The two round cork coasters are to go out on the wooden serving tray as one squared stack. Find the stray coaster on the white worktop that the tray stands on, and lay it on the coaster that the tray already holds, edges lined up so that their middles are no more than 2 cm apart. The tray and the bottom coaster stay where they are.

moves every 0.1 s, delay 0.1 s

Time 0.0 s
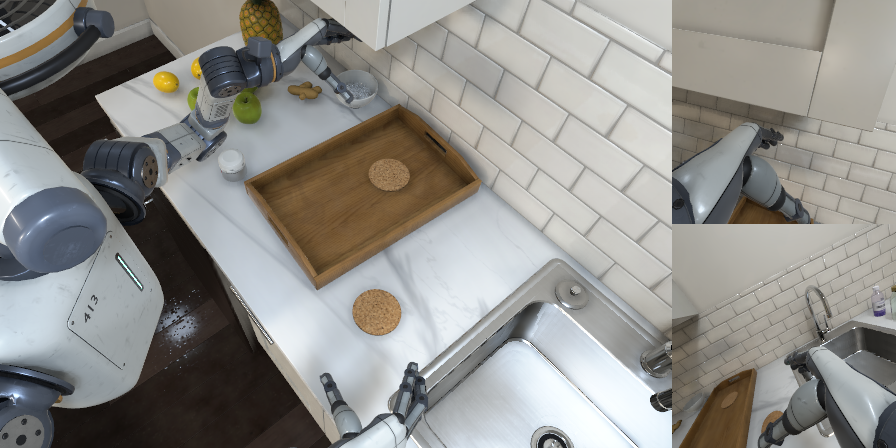C557 R514662297498542591599489508096t515488623i521606624m504606625r487607622l472604602e438683230 L510629415588548495472542414096t515512623i521394624m504394625r487393622l472396602e434676418

hold
L503505495502500502500
L508514487504501504500
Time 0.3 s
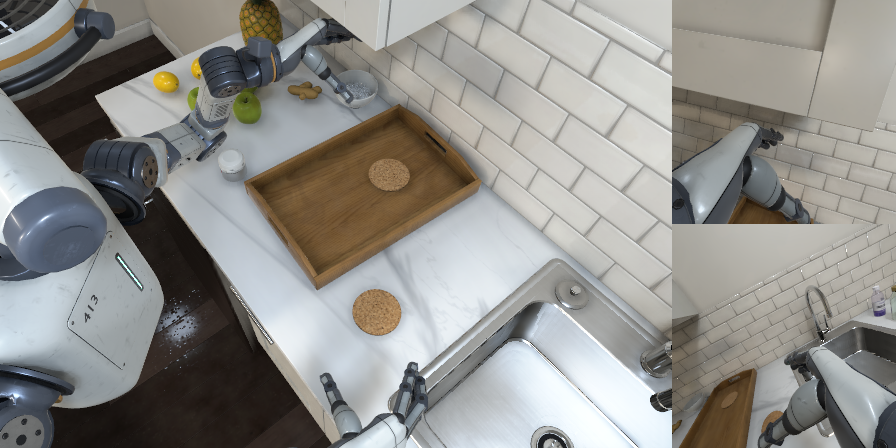C557 R514662297498542591599489508096t515488623i521606624m504606625r487607622l472604602e438683230 L510630415587549496472543414096t515512623i521394624m504394625r487393622l472396602e434676418

L515523480506501507500
L522529475508502509500
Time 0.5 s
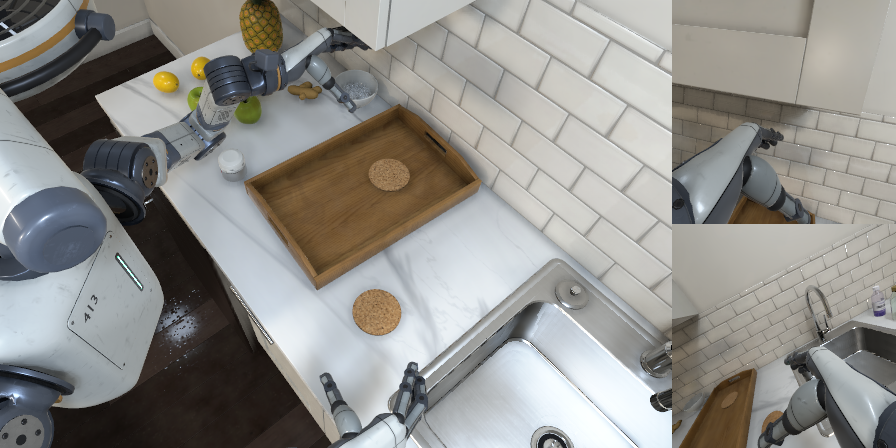C557 R514662297498542591599489508096t515488623i521606624m504606625r487607622l472604602e438683230 L513635411585553497469545416096t515512623i521394624m504394625r487393622l472396602e433675419

L524530471509502509500
L522530468508502508500
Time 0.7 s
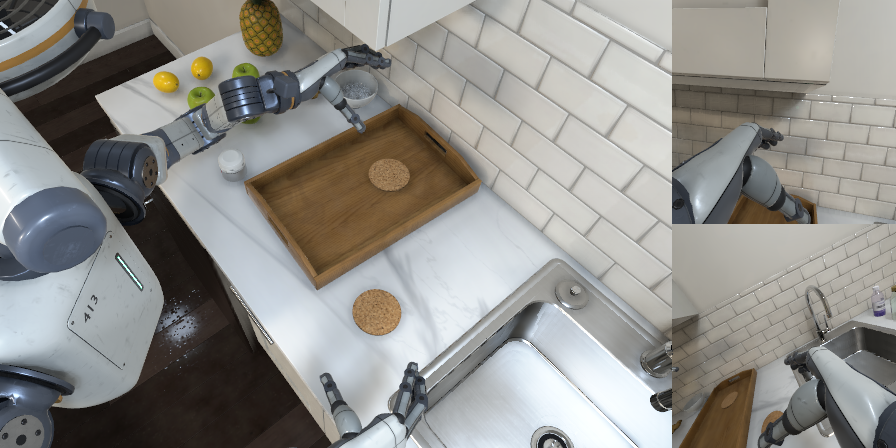C557 R514662297498542591599489508096t515488623i521606624m504606625r487607622l472604602e438683230 L518640406581558499465547419096t515512623i521394624m504394625r487393622l472396602e434674420

L515522475506502506500
L506511487
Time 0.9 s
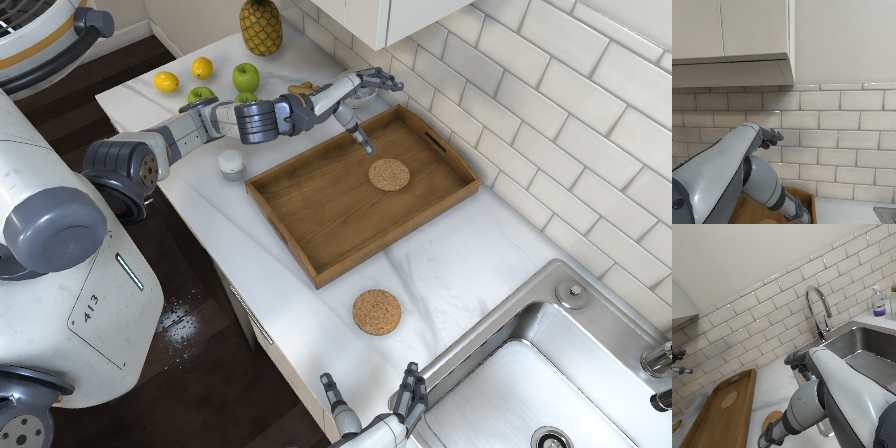C557 R514663297498542591599489507096t515488623i521606624m504606625r487607622l472604602e438683230 L523647399578563502461550423096t515512623i521394624m504394625r487393622l472396602e439668422

L501503497
hold
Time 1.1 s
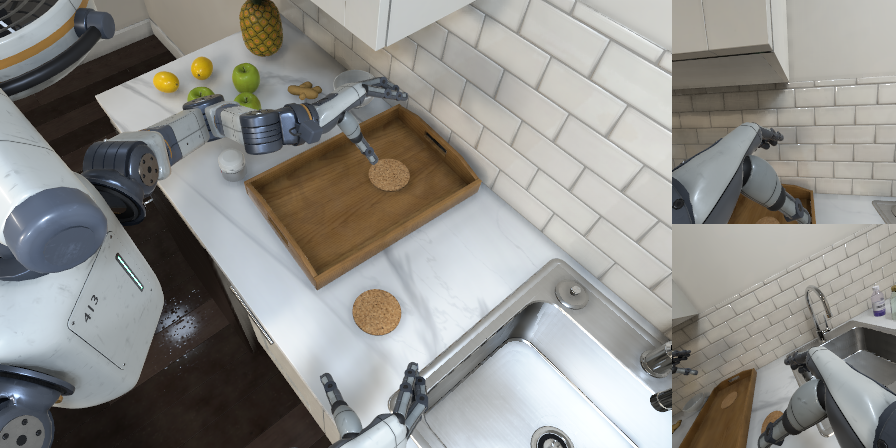C557 R514662297498542591599489508096t515488623i521606624m504606625r487607622l472604602e438683230 L523648398577563502461550423096t515512623i521394624m504394625r487393622l472396602e439668422

L500500500500500501500
hold
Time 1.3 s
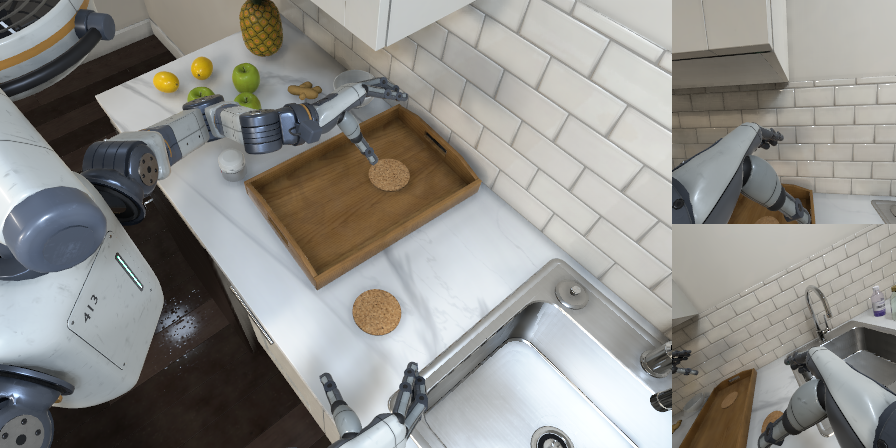C557 R514662297498542591599489508096t515488623i521606624m504606625r487607622l472604602e438683230 L523648398577564502460550423096t515512623i521394624m504394625r487393622l472396602e439668422

hold
Lt504498501i501497499m500499500
Lt525483503i503487494m500490499r499497499
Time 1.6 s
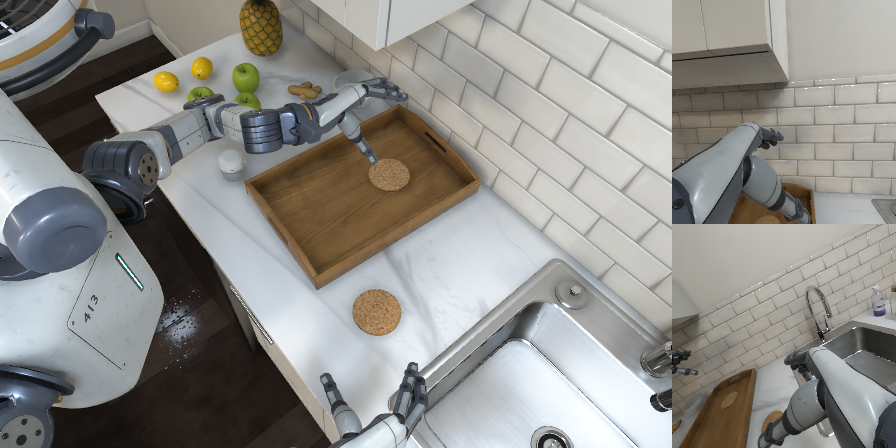C557 R514662297498542591599489508096t515488623i521606624m504606625r487607622l472604602e438683230 L523648398577564502460550423096t515512623i521394624m504394625r487393622l472396602e439668422

Lt551449493i508472483m501473492r497485494l496495497
Lt550421472i510468476m501462483r494472486l489489491
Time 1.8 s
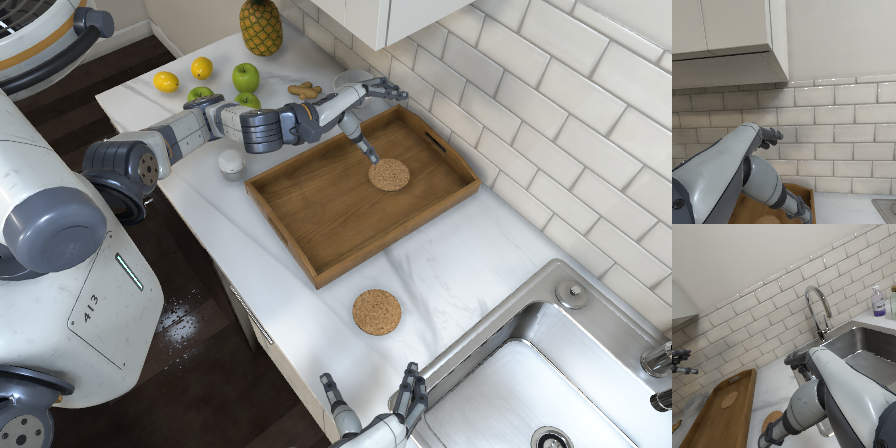C557 R514663297498542591599489508096t515488623i521606624m504606625r487607622l472604602e438683230 L523648398577564502460550423096t533502626i523386621m504386625r487391621l472395602e439668422

Lt526424464i509474476m501466479r492471482l486484484
Lt502451471m501478481r494481485l486486484
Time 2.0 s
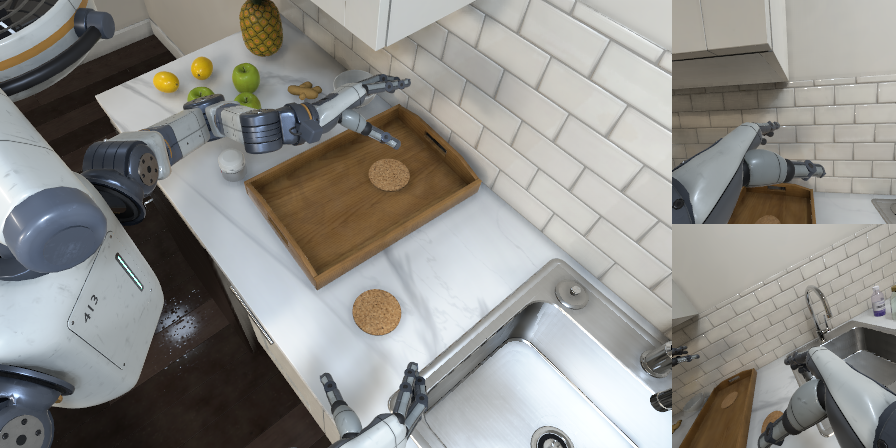C557 R514662297498542591599489508096t515488623i521606624m504606625r487607622l472604602e438683230 L523648398577564502460550423073t573448609i531363604m505358613r483370611l464388597e439668422

Lt496479486i503494493m501490489r496488487l489491488
Lt495492495i501498497r498493491
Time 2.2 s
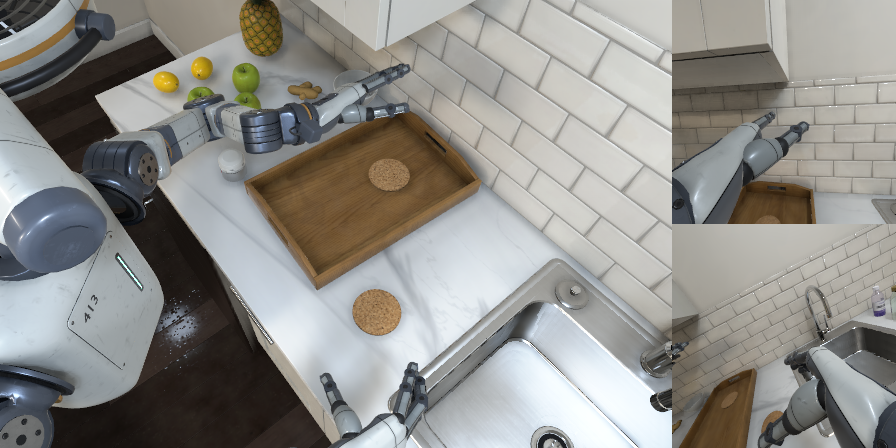C557 R514662297498542591599489508096t515488623i521606624m504606625r487607622l472604602e438683230 L523648398577564502460550423053t572418589i534355595m505345601r478358601l456380588e439668422

Lt497496498l497497495
L501505494501501501500i498511511m500512512r501509510l501507507
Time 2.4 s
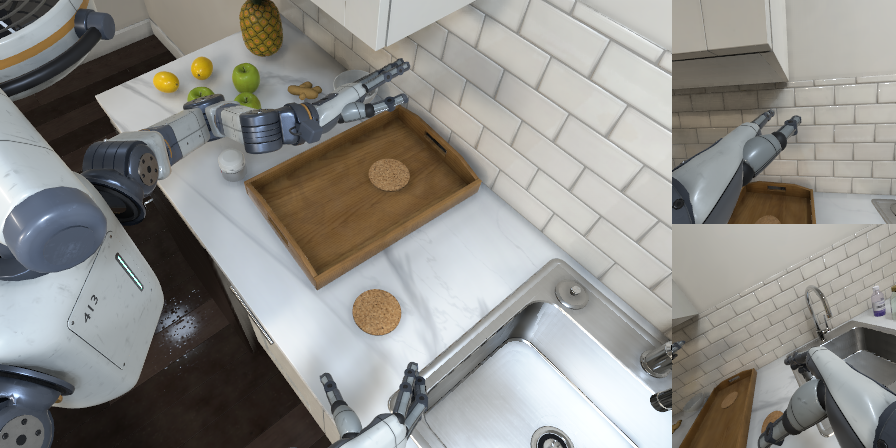C557 R514662297498542591599489508096t515488623i521606624m504606625r487607622l472604602e438683230 L523648398577564502460550423050t570414587i534354593m506343598r477354596l452378585e439668422

L504513485504501503500i498511512m500512513
L506521474506502506500i498513512m500512511r501508507l501506506
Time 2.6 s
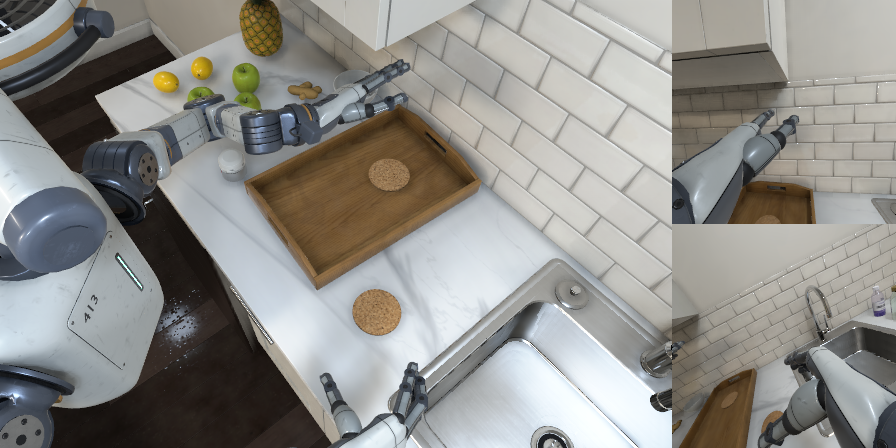C557 R514662297498542591599489508096t515488623i521606624m504606625r487607622l472604602e438683230 L523650396576565502459550424042t569412586i533361601m506350606r478360603l453383591e441668421

L507528466507502508500i498520514m500519514r501507505l501505503
L504533461508503509500i497522513m500521513r501506504l501505503
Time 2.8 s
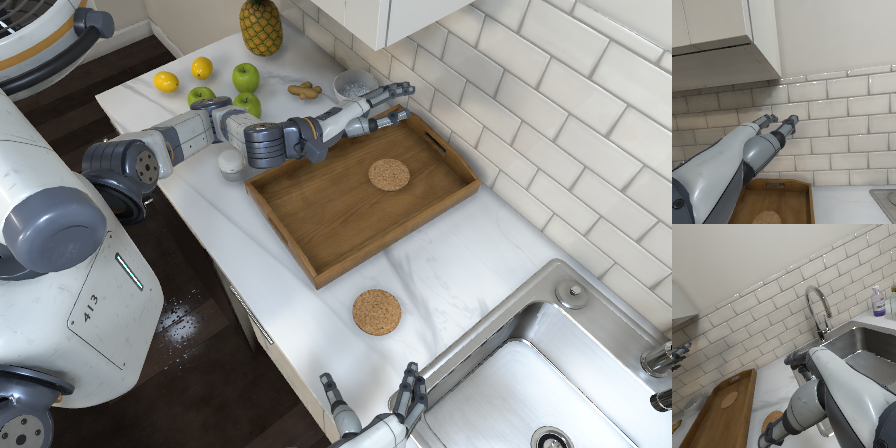C557 R514662297498542591599489507096t515488623i521606624m504606625r487607622l472604602e438683230 L524653392573568504456552426037t568412586i532366606m506356611r479364607l454387595e444669420

L498534459508504509500i499512507m500511507r501506503l501505503
L492536461508504509500i499508503m500511505r501507503l502507503
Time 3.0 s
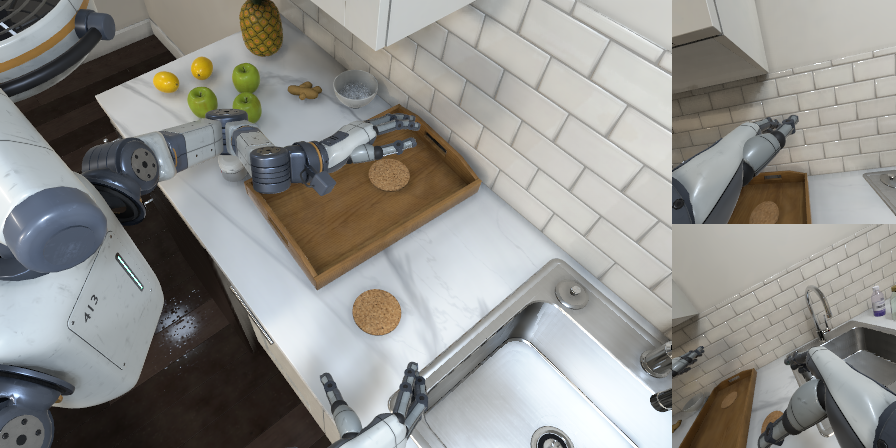C557 R514663297498542591599489508096t515488623i521606624m504606625r487607622l472604602e438683230 L525663382568573508450553431019t568412586i530384617m506373623r480372614l455394600e452675412

L488537464508504509500m500508503r501508503l502507502
L488538466507503509500r501513504l501504500
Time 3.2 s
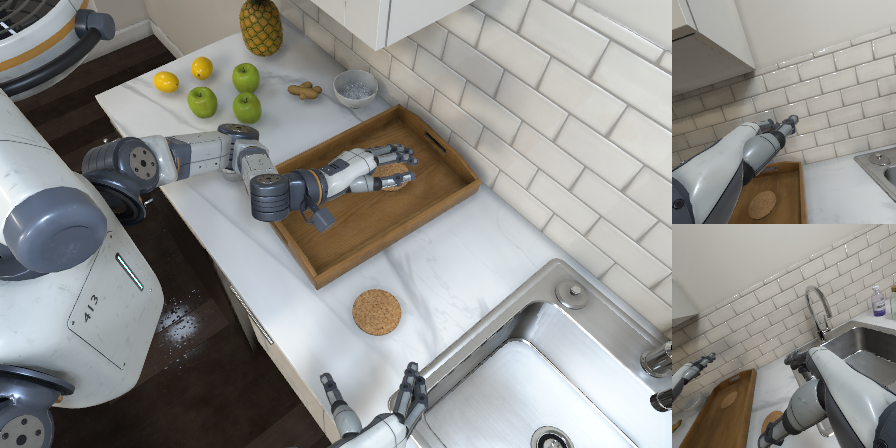C557 R514663297498542591599489508096t515488623i521606624m504606625r487607622l472604602e438683230 L523671373563577510445554436015t568412586i530387618m506378625r480377617l457398602e454679407

L491541467507503509500r501508503l501505501
L496543468507504509500i500502501m500501501r500501500l500501500e497523472
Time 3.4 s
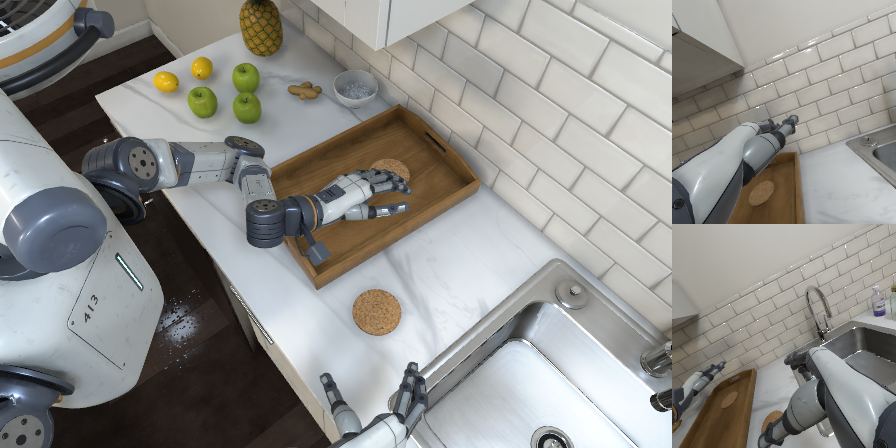C557 R514662297498542591599489508096t515488623i521606624m504606625r487607622l472604602e438683230 L521679366558580513440553440012t568412586i530389619m506381626r481385619l457401602e455684401

L500543470506504509500i500500501r500502501l501503501e489528468
L502544472506504509500i500499500e483528467
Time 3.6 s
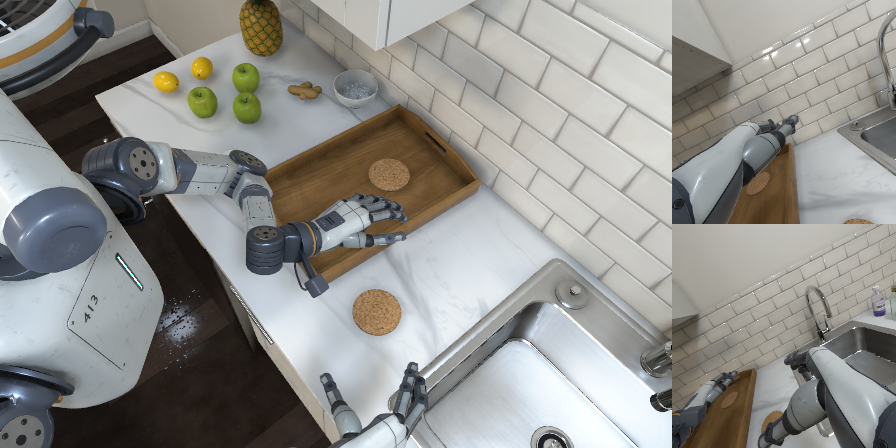C557 R514663297498542591599489508096t515488623i521606624m504606625r487607622l472604602e438683230 L520689359553583516435552444011t568412586i530390619m506382626r481386619l458403603e453690394

L503546474506504509500e487519474
L503548478505504508500m500500499
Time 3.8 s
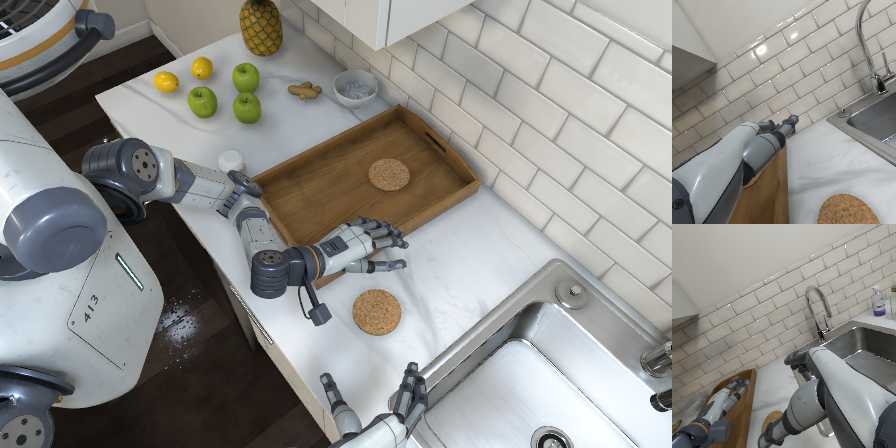C557 R514662297498542591599489508096t515488623i521606624m504606625r487607622l472604602e438683230 L521699354547586519430549449012t568412586i530389619m506382627r481388621l458405603e450694387

L504549482505504507500
L505547487504504507500
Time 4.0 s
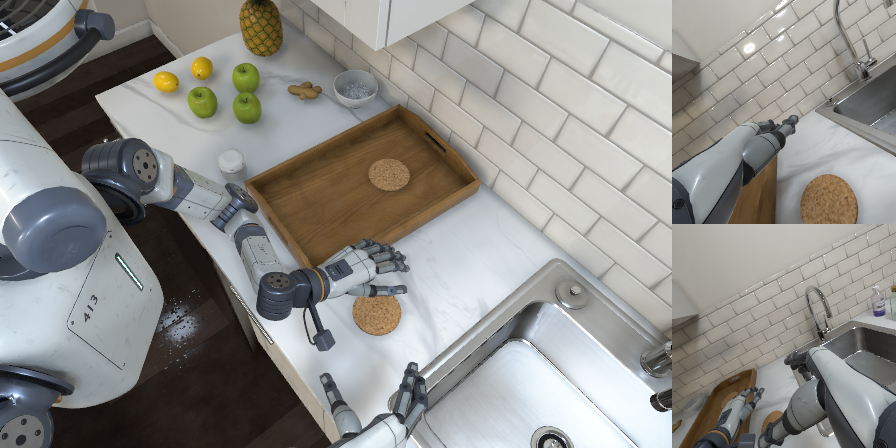C557 R514662297498542591599489508096t515488623i521606624m504606625r487607622l472604602e438683230 L521710349542588521426547453012t568412586i530389619m506382626r481388621l458405603e449696384

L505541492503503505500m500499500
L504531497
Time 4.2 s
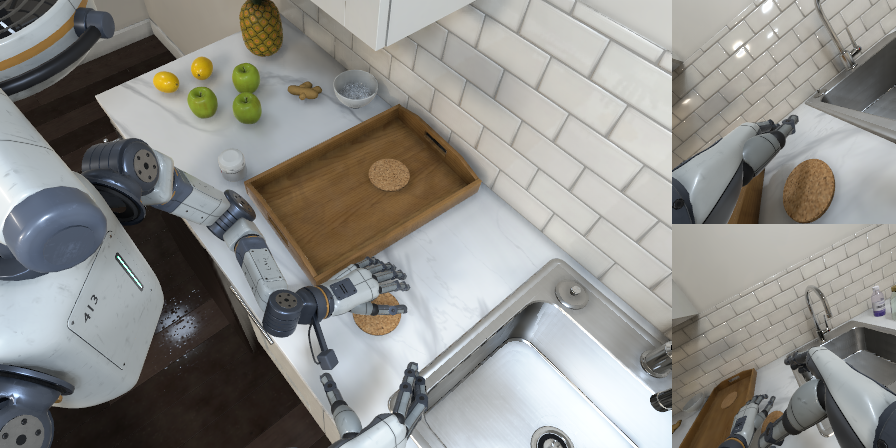C557 R514663297498542591599489507096t515488623i521606624m504606625r487607622l472604602e438683230 L523720347538589523422545456012t568412586i530389619m506382626r481388621l458405604e448697382

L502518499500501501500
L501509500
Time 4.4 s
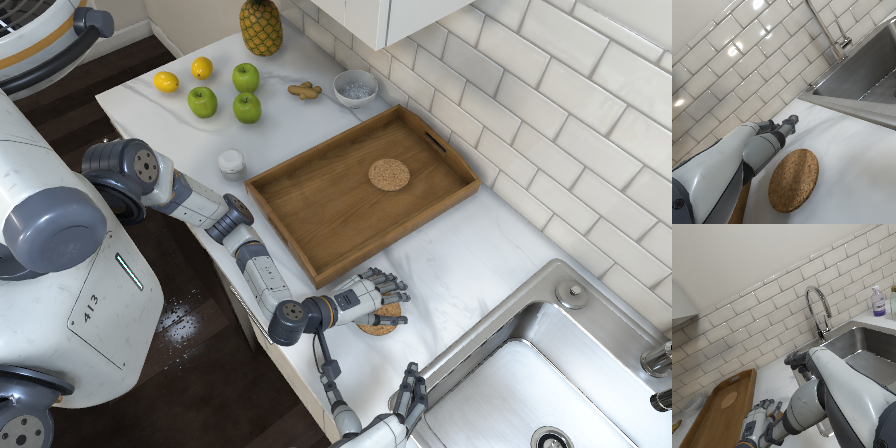C557 R514663297498542591599489508096t515488623i521606624m504606625r487607622l472604602e438683230 L523726346538590524421544457012t568412586i530389619m506381626r481388621l458405604e448697382

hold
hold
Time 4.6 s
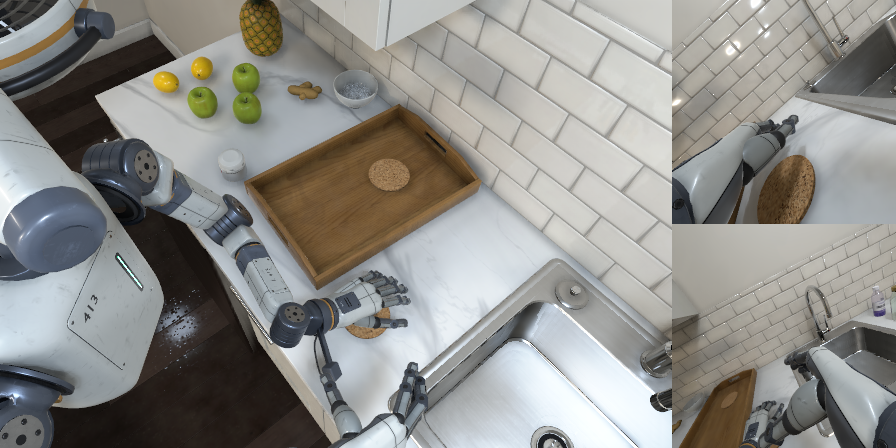C557 R514662297498542591599489508096t515488623i521606624m504606625r487607622l472604602e438683230 L523727346537590523421544457012t568412586i530389619m506381626r481388621l458405604e447698382

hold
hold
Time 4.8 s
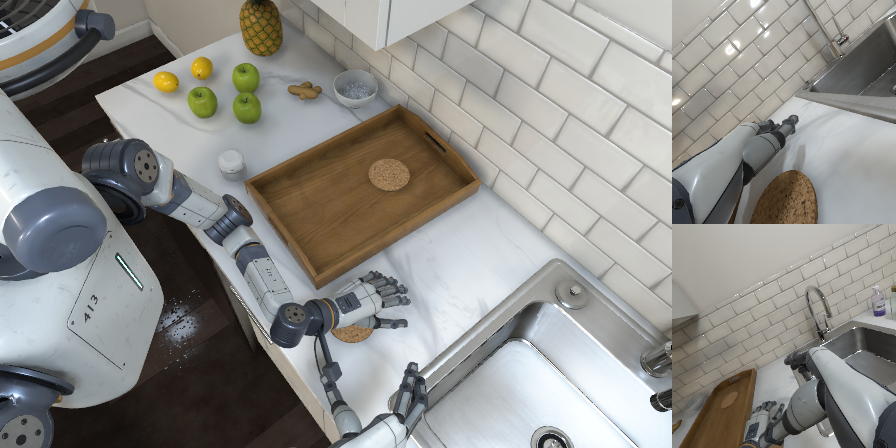C557 R514662297498542591599489508096t515488623i521606624m504606625r487607622l472604602e438683230 L523727346537590523421544457012t568412586i530389619m506381626r481388621l458405604e447698382

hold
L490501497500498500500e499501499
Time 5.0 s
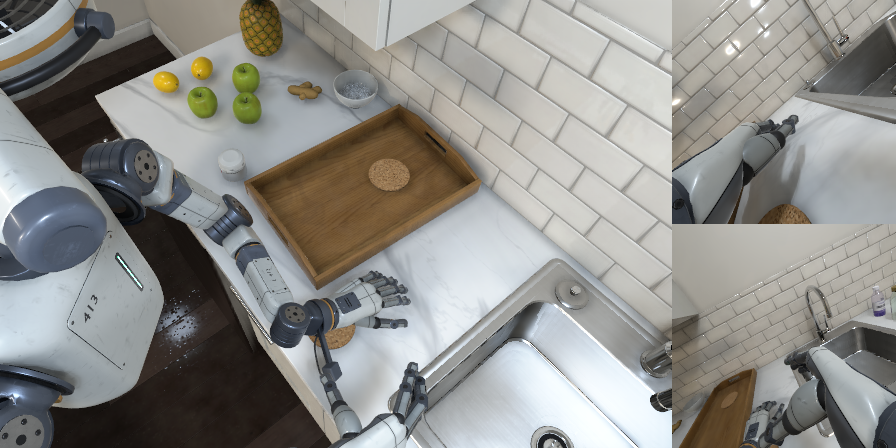C557 R514662297498542591599489508096t515488623i521606624m504606625r487607622l472604602e438683230 L523727346537590523421544457012t568412586i530389619m506381626r481388621l458405604e448698382

L478502493500497500500
L470503491500497500500
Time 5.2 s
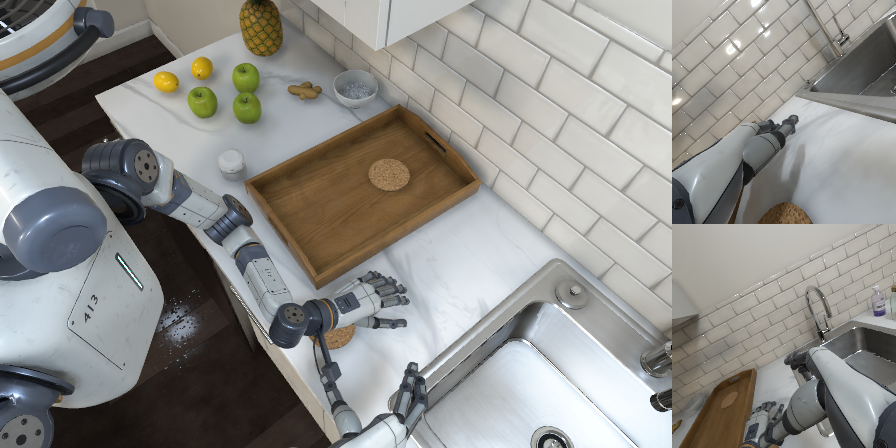C557 R514663297498542591599489508096t515488623i521606624m504606625r487607622l472604602e438683230 L520728345537590524422544456012t568412586i530389619m506381626r481388621l458405604e446698381

L467503489500496500500
L470503490500496500500
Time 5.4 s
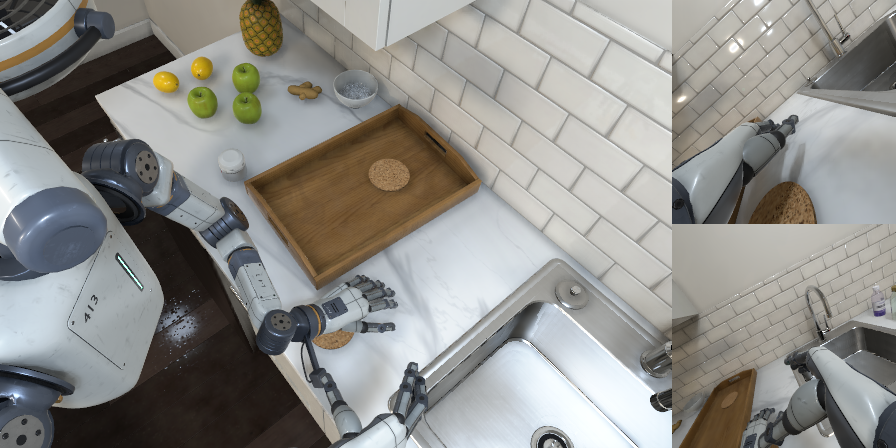C557 R514662297498542591599489508096t515488623i521606624m504606625r487607622l472604602e438683230 L513728343537590524423544454012t568412586i530389619m506381626r481388621l458405604e443700379

L475502492500497500500e480508489
L483502495e480507490
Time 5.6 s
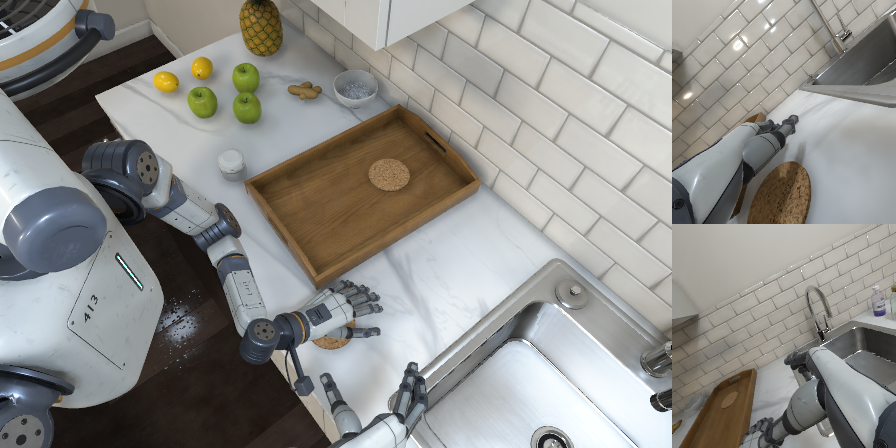C557 R514662297497542591599489508096t515488623i521606624m504606625r487607622l472604602e438683230 L507729341536590525424544452012t568412586i530389619m506381626r481388621l458405604e439702377

L491501497e487504493
hold
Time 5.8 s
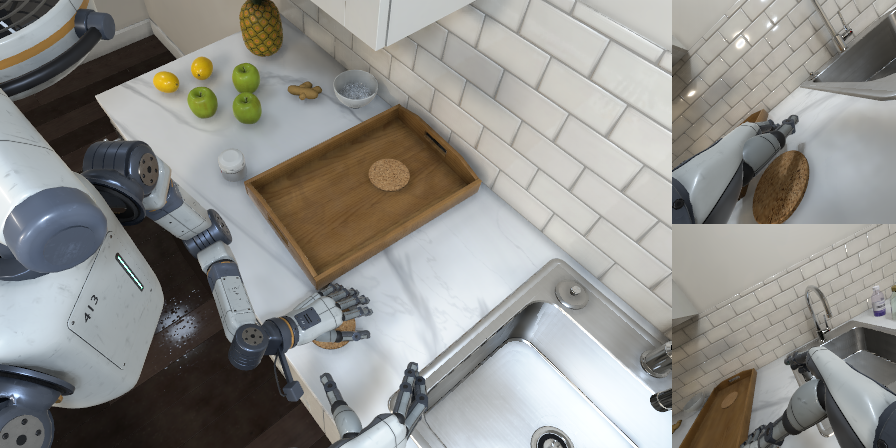C557 R514662297498542591599489508096t515488623i521606624m504606625r487607622l472604602e438683230 L504729340536590526425544451012t568412586i530389619m506381626r481388621l458405604e435703375

hold
hold
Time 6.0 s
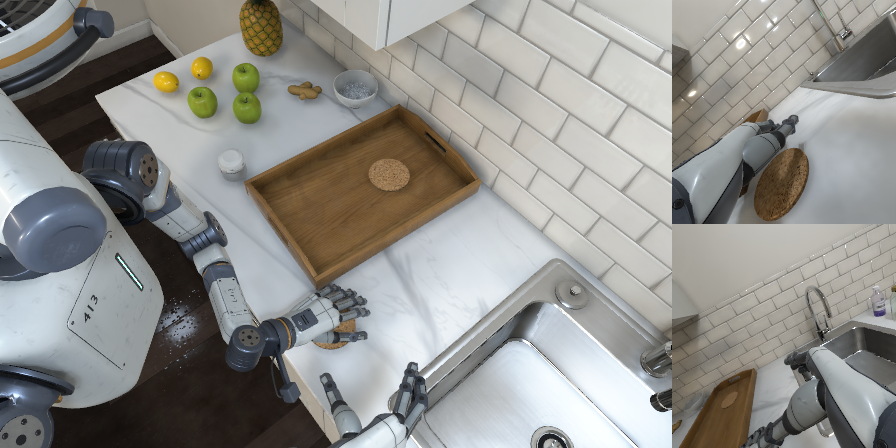C557 R514662297498542591599489508096t515488623i521606624m504606625r487607622l472604602e438683230 L504729340536590526425544451012t568412586i530389619m506381626r481388621l458405604e435703375

L495504500500499500500
L492507499500498500500
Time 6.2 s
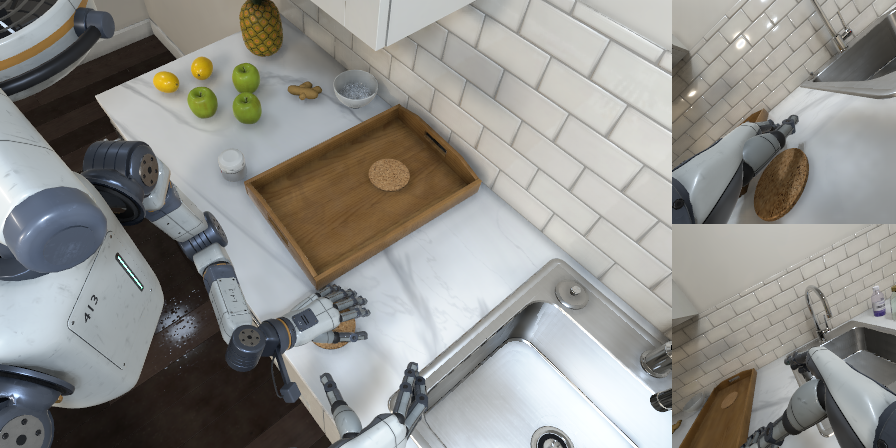C557 R514662297498542591599489508096t515488623i521606624m504606625r487607622l472604602e438683230 L504729340536590526425544451012t568412586i530389619m506381626r481388621l458405604e435703375

L494510499501498501500
L498512500
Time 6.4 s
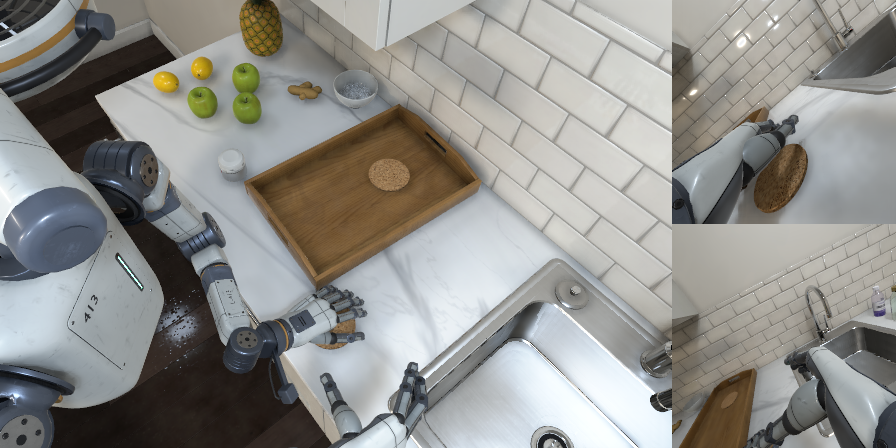C557 R514662297498542591599489508096t515488623i521606624m504606625r487607622l472604602e438683230 L502731339535590526425544450012t568412586i530389619m506381626r481388621l458405604e434703374

L499512499500499500500
L497510498
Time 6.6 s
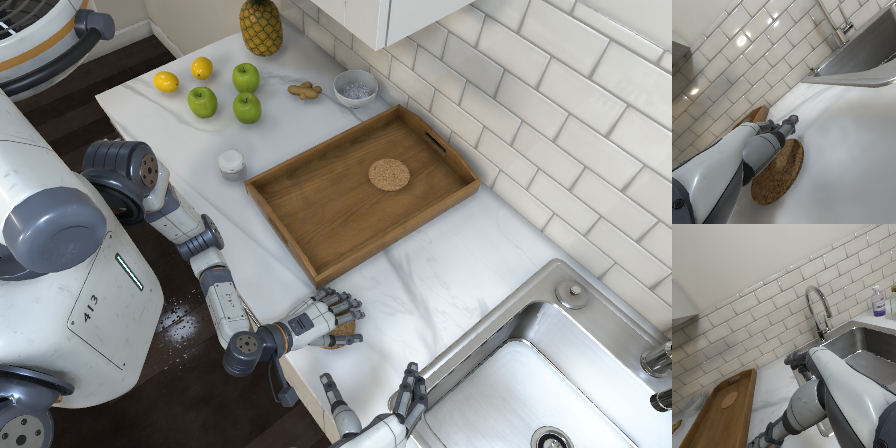C557 R514663297498542591599489508096t515488623i521606624m504606625r487607622l472604602e438683230 L501734339534590527426544450012t568412586i530389619m506381626r481388621l458405604e433703374

L495507497
L492504495
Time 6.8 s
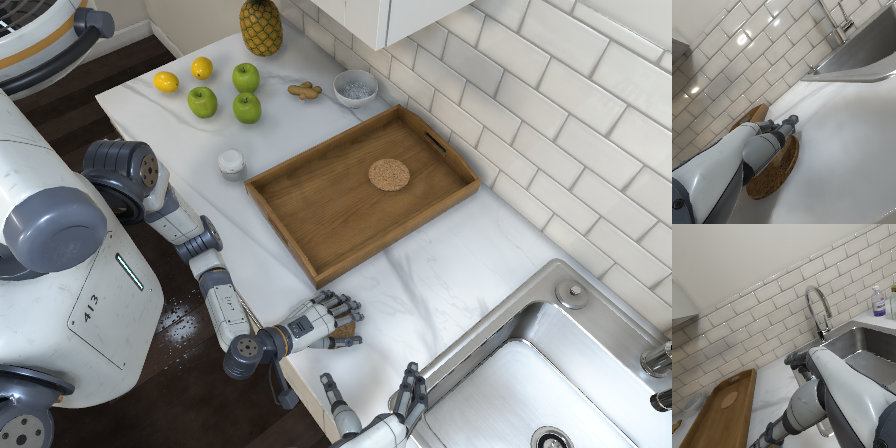C557 R514662297498542591599489508096t515488623i521606624m504606625r487607622l472604602e438683230 L501736339535590528426544449014t568412586i530388619m506378625r481388621l458405604e433704373

L489503489m500505502
L487502483499501502500i500502501m500506502
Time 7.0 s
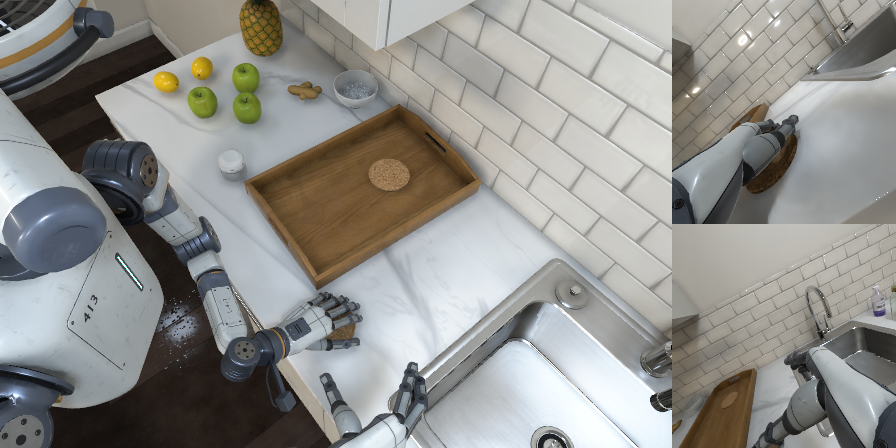C557 R514662297498542591599489508096t515488623i521606624m504606625r487607622l472604602e438683230 L500736338535589528426545449015t568412586i530387618m506377624r481387620l458405604e432704373

L483501475499502502500m500507503r501503500
L479501470499503502500i500503501m500508503
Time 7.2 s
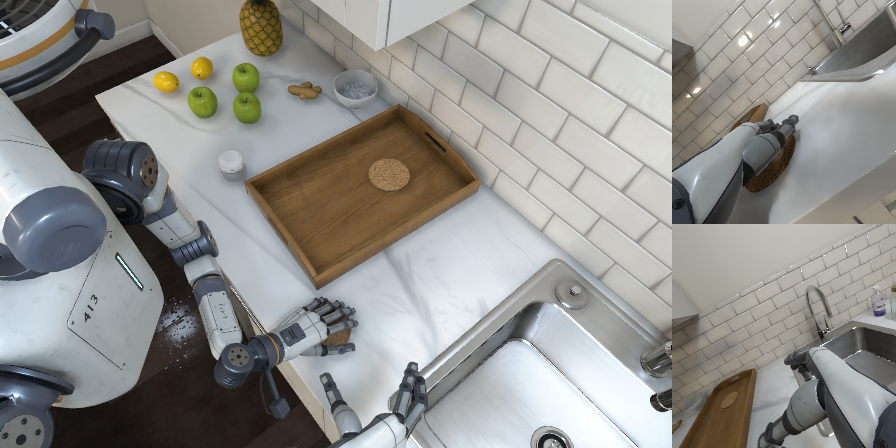C557 R514662297498542591599489508096t515488623i521606624m504606625r487607622l472604602e438683230 L496736334535590527426544450015t568412586i530387619m505378624r481387620l458405604e430704368

L476501467499503503500r501503501e494501479
L477502469499503503500m501508503
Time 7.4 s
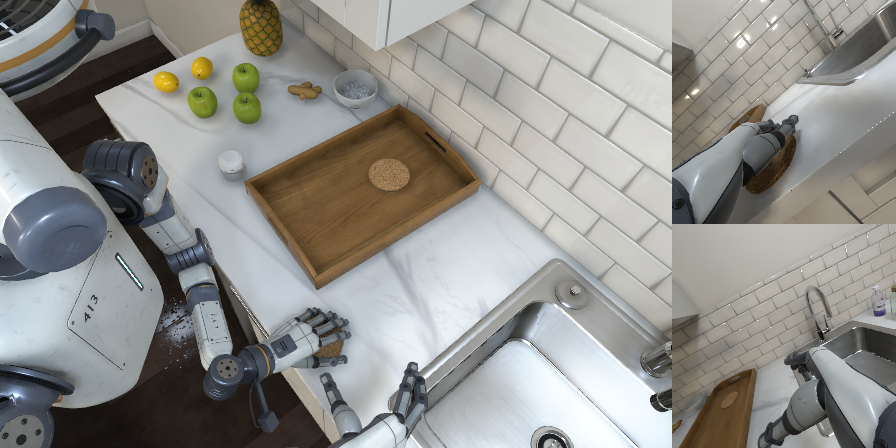C557 R514663297498542591599489508096t515488623i521606624m504606625r487607622l472604602e438683230 L493736328535590526425544451014t568412586i530388619m505378625r482389620l458405604e429704366

L483502476498502502500i500503501m501509503
L489500485498502502500
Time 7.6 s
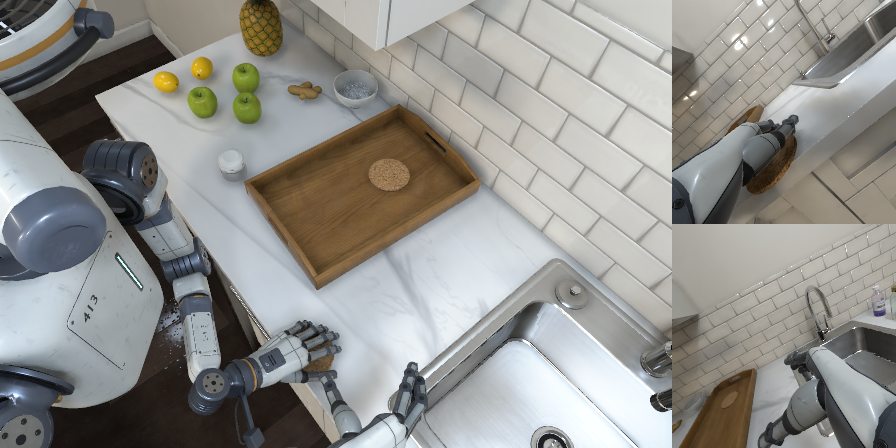C557 R514662297498542591599489508096t515488623i521606624m504606625r487607622l472604602e438683230 L488735320535590525423543452014t568412586i530388619m505379625r482389620l458405604e428704360

L494491495499506500500m501509503e493501504
L496482502500510497500m501509503e490501515
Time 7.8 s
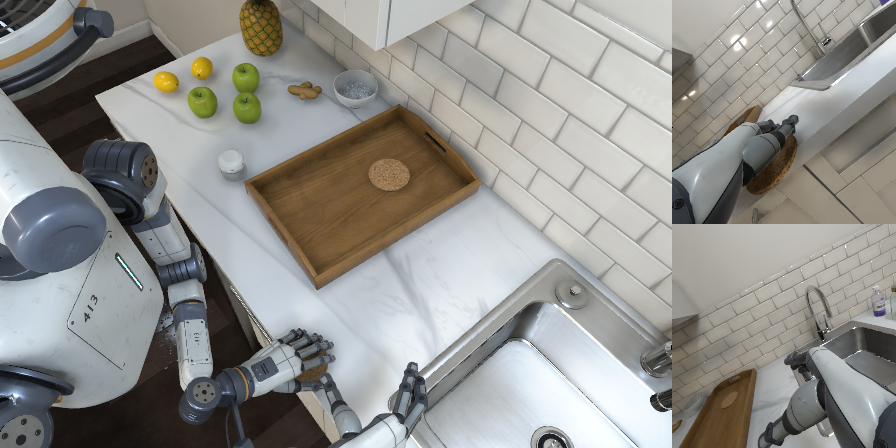C557 R514663297498542591599489508096t515488623i521606624m504606625r487607622l472604602e438683230 L486735318535591524422542453011t568412586i530390619m505381626r482390621l458405604e427705360

L493482504501512494500i500499500m501502501r500499500e490501521
L488488502501513492500i500498499m500496499
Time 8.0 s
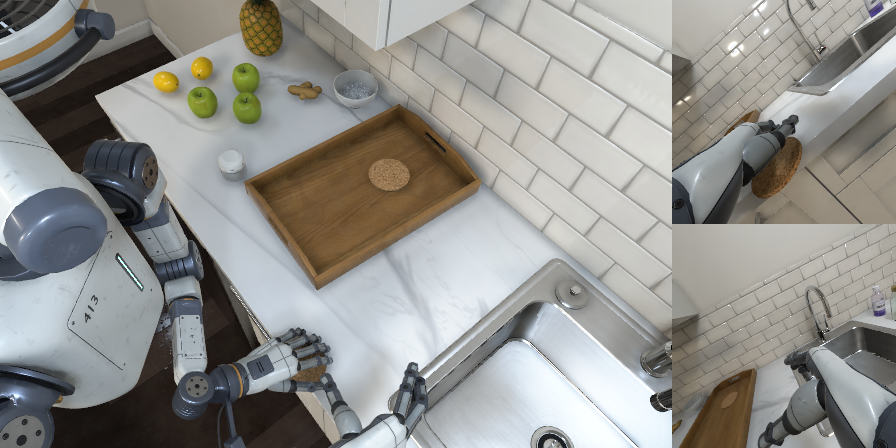C557 R514662297498542591599489508096t515488623i521606624m504606625r487607622l472604602e438683230 L485730318540589521420545460008t568412586i530391620m506388628r482390621l458405604e424705364

L482495499501514492500m500494498
L479499498501515491500
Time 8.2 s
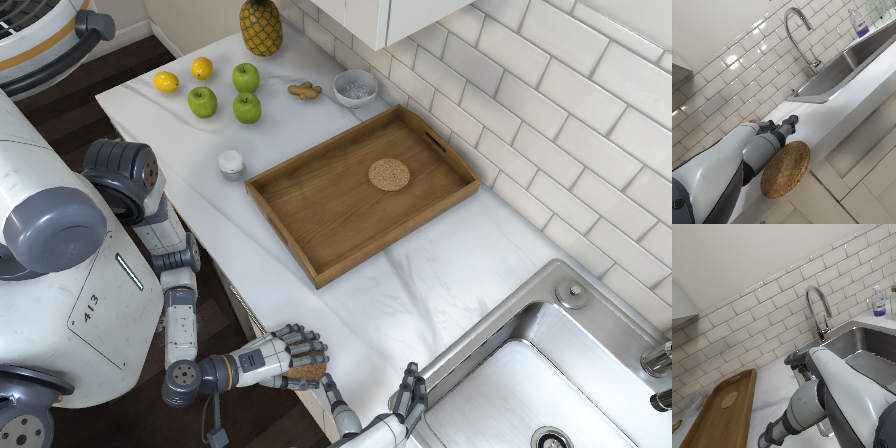C557 R514662297498541591599489508096t515488623i521606624m504606625r487607622l472604602e438683230 L482728318547586518420551469010t568412586i530389619m506385627r482389621l458405604e423705370

L477502498501515491500
L478503497501515491500
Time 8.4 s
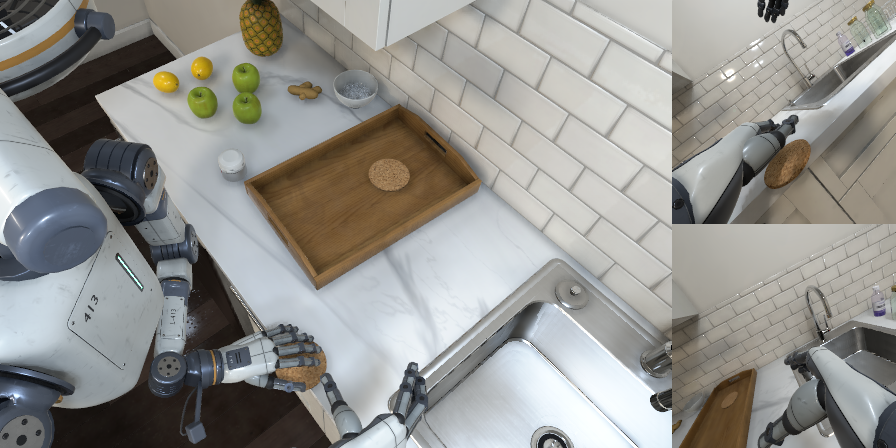C557 R514662297498542591599489508096t515488623i521606624m504606625r487607622l472604602e438683230 L477728318555583513420556479012t568412586i530389619m506382626r482389621l458405604e421704375

L478504497502516491500
L479504497502516491500
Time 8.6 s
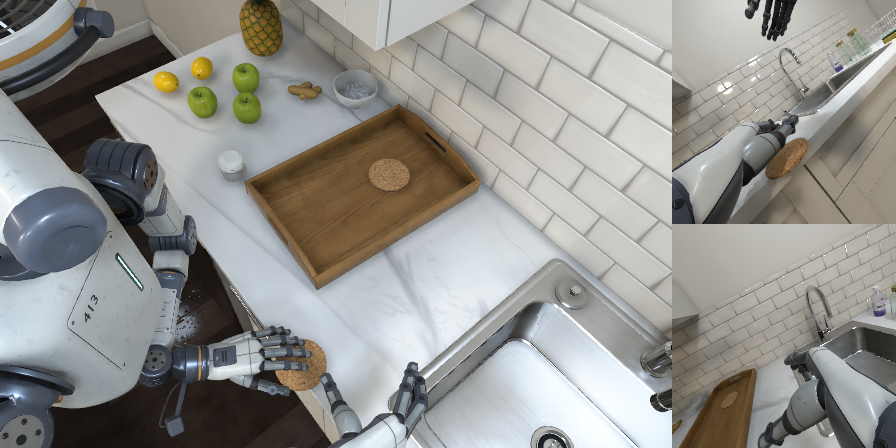C557 R514662297498542591599489508096t515488623i521606624m504606625r487607622l472604602e438683230 L473729316562578507422562489012t568412586i530389619m506382626r482389621l458405604e420703380

L482504498501514492500
L486504498500511493500
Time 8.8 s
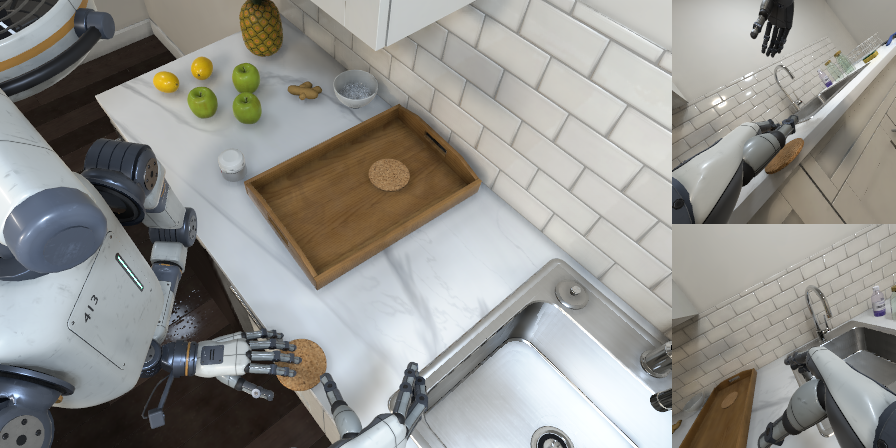C557 R514662297498542591599489508096t515488623i521606624m504606625r487607622l472604602e438683230 L468729315567574500426567499012t568412586i530389619m506382626r482389621l458405604e420702384

L492502499500506496500
hold
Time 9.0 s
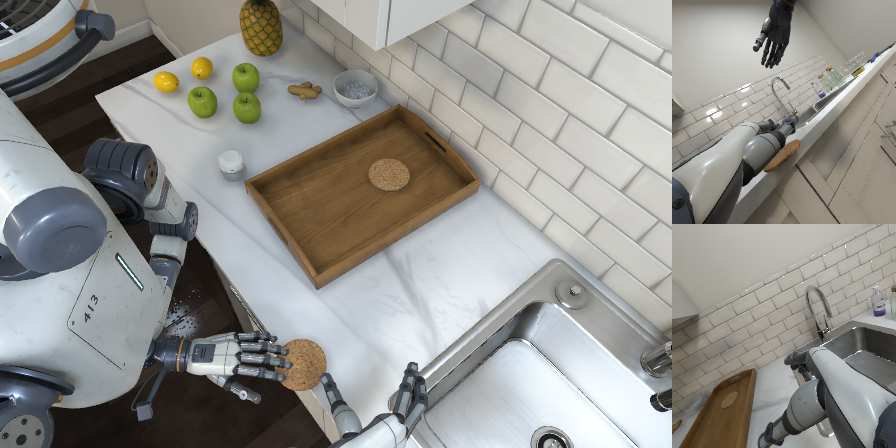C557 R514662297498542591599489508096t515488623i521606624m504606625r487607622l472604602e438683230 L466730315570571495429571505012t568412586i530389619m506382626r482389621l458405604e420701385

hold
hold
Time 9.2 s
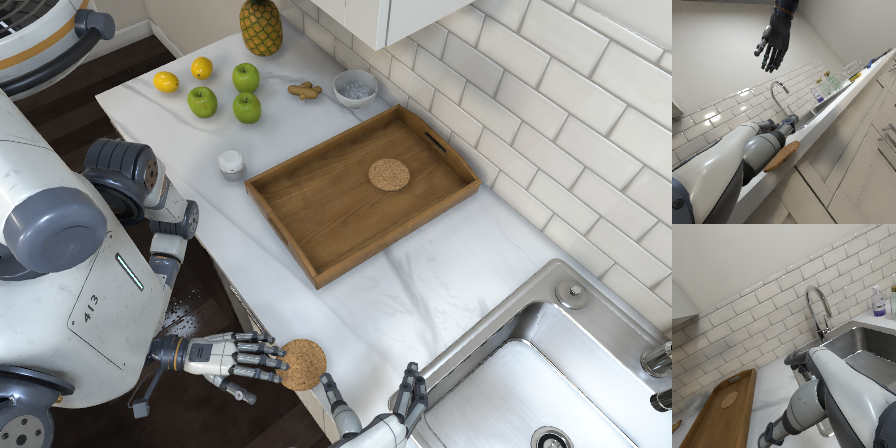C557 R514662297498542591599489508096t515488623i521606624m504606625r487607622l472604602e438683230 L466730315571571495430571505012t568412586i530389619m506382626r482389621l458405604e420701386

Lt502503502i500500501
Lt506521514i498501502m500502500r500507502l500502501
Lt495554532i496503504m500506500r504540498l504515502
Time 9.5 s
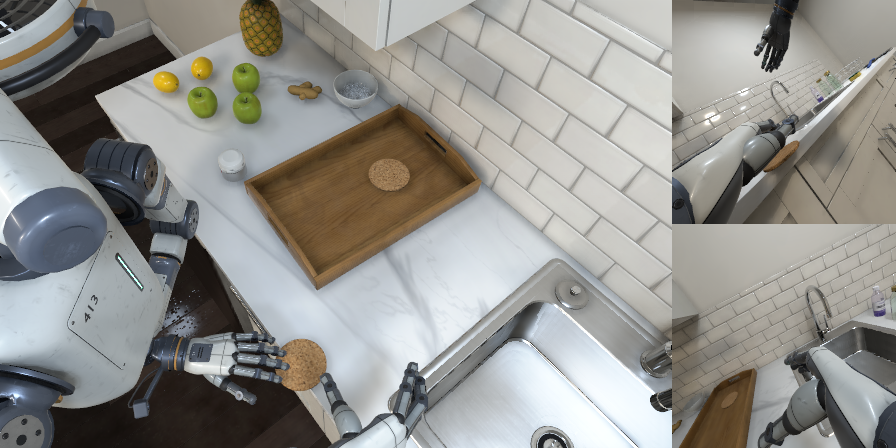C557 R514662297498542591599489508096t515488623i521606624m504606625r487607622l472604602e438683230 L466730315571571495429571505014t570414588i530389619m506382626r482389621l458405604e420701385

Lt463580535i495507505m500509500r507566473l515545490
Lt444574521i496505503m500509499r507556447l518550468
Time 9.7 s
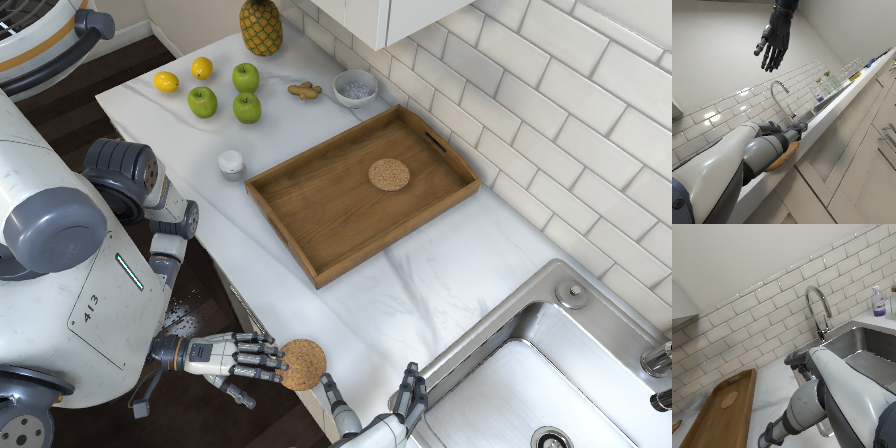C557 R514662297498542591599489508096t515488623i521606624m504606625r487607622l472604602e438683230 L466730315571571495429571505046t570449611i527390622m506387626r485419622l462417606e420701385

Lt454546505r503526454l511534457
Lt477522496l507510469
